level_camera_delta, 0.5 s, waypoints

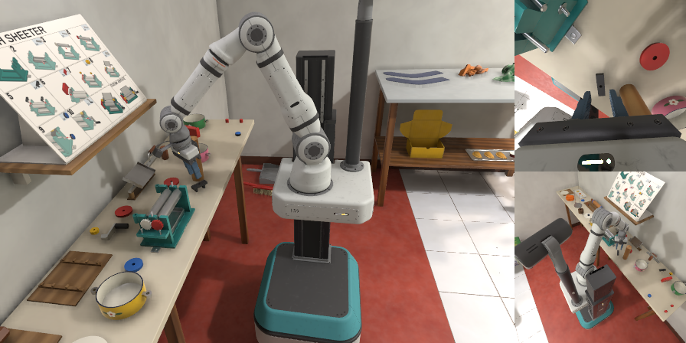R -263 635 1082, 16 98 13, -66 1 75, 34. Base. Camera 713, -3 51 86, 100 6 0

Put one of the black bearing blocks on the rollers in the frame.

R504550510501501499500
